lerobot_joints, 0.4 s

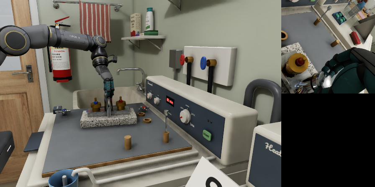R joints -31 45 -4 54 -27 94 113, 536 164 133, -1 7 -100, 11 -99 -7, 28, tips 12 19 104, 20 60 105, 5 58 105. Torso joints 579. Base. Camera 414 -615 335, 31 92 -25, 95 -32 0
{"j1.pos": -31.3, "j2.pos": 44.7, "j3.pos": -4.3, "j4.pos": 53.7, "j5.pos": -27.3, "j6.pos": 94.4, "j7.pos": 112.8, "grip.pos": 34, "thumb_x.pos": 11.8, "thumb_y.pos": 18.6, "thumb_z.pos": 104.4, "index_x.pos": 19.9, "index_y.pos": 59.5, "index_z.pos": 105.1, "middle_x.pos": 4.5, "middle_y.pos": 58.3, "middle_z.pos": 105.2, "t1.pos": 579.0, "forward.pos": 0.0, "left.pos": 0.0, "turn_left.pos": 0.0}

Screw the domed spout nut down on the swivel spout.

{"j1.pos": -28.0, "j2.pos": 27.2, "j3.pos": 0.4, "j4.pos": 81.2, "j5.pos": -34.9, "j6.pos": 64.1, "j7.pos": 84.1, "grip.pos": 42, "thumb_x.pos": 11.7, "thumb_y.pos": 16.1, "thumb_z.pos": 104.4, "index_x.pos": 19.9, "index_y.pos": 62.0, "index_z.pos": 105.1, "middle_x.pos": 4.5, "middle_y.pos": 61.9, "middle_z.pos": 105.2, "t1.pos": 579.0, "forward.pos": 0.0, "left.pos": 0.0, "turn_left.pos": 0.0}
